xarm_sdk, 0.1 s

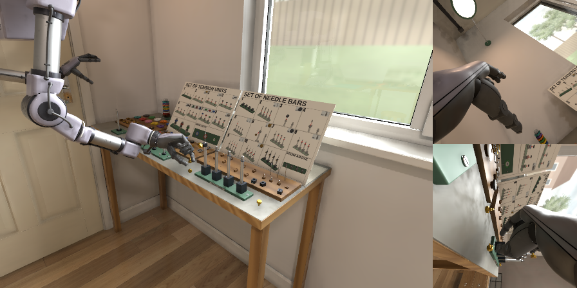R 329 -397 40, 2 -83 -55, 96 -15 25, 9, tips 15 30 124, 22 64 126, 5 44 74, -11 40 66, -27 38 59. L 289 257 330, 92 -15 -37, -34 20 -92, 96, tips 15 12 123, 26 -105 124, 5 -106 125, -16 -106 122, -40 -102 103. Base. Camera -230 -1058 434, 69 64 -35, 68 -73 1
right.set_servo_cartesian([329.2, -397.2, 40.4, 155.4, 52.4, 61.3])
right.set_gripper_position(78)
right.move_thumb(15.3, 29.7, 124.5)
right.move_index(21.9, 63.5, 125.7)
right.move_middle(5.0, 43.6, 74.0)
right.move_ring(-11.3, 40.3, 66.1)
right.move_little(-27.0, 37.6, 59.5)
left.set_servo_cartesian([288.8, 256.8, 330.1, -111.9, 7.8, -102.1])
left.set_gripper_position(850)
left.move_thumb(15.0, 12.0, 123.1)
left.move_index(25.9, -105.5, 124.4)
left.move_middle(5.0, -106.2, 125.3)
left.move_ring(-16.1, -106.3, 121.7)
left.move_little(-39.7, -102.0, 103.2)
base.move(0.0, 0.0, 0.0)

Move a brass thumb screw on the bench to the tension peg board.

right.set_servo_cartesian([328.5, -395.1, 46.4, 155.4, 52.5, 61.2])
right.move_thumb(15.4, 30.0, 124.5)
right.move_index(21.7, 63.3, 125.7)
right.move_middle(5.0, 43.6, 74.1)
right.move_ring(-11.3, 40.3, 66.2)
right.move_little(-27.0, 37.5, 59.6)
left.set_servo_cartesian([288.8, 256.9, 330.1, -112.1, 7.8, -102.1])
left.move_thumb(15.0, 11.9, 123.1)
left.move_index(25.9, -105.4, 124.4)
